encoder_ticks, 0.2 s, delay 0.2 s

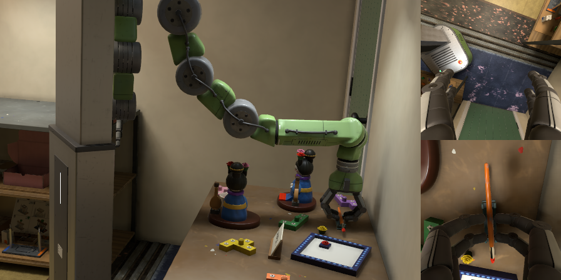R joints 31 17 21 55 143 112 153, 509 -461 815, 0 0 -100, 76 -65 0, 13, tips 18 -15 130, 18 14 130, -18 14 130, -18 -14 130. L joints 73 -23 27 104 54 -139 -135, 173 459 861, 0 0 -100, 42 91 0, 126, tips 18 74 147, 18 -74 147, -18 -74 147, -18 74 147. Torso joints 782. Base. Camera -588 -1533 1385, 50 83 -23, 86 -50 6
2403,2242,2284,2670,3680,3317,3789,13,18,-15,130,18,14,130,-18,14,130,-18,-14,130,2880,1788,2351,3235,2660,468,516,126,18,74,147,18,-74,147,-18,-74,147,-18,74,147,782,0,0,2048

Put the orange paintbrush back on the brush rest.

2403,2157,2385,2749,3601,3459,3709,40,18,-28,132,18,28,131,-18,27,131,-18,-27,130,2881,1788,2351,3235,2660,468,516,126,18,74,147,18,-74,147,-18,-74,147,-18,74,147,782,0,0,2048
